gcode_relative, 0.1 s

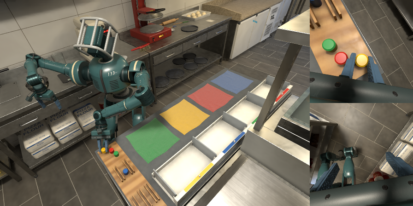R 312 -323 184, 0 0 -100, 0 -100 0, 110. L 496 78 35, 57 9 -82, 17 -99 1, 27. Base. Camera 1000 552 876, -73 -19 -65, -18 98 -9

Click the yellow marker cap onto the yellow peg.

T2 G91 G1 X0.5 Y3.8 Z16.6 A0.0 B0.0 C0.0 S0.3
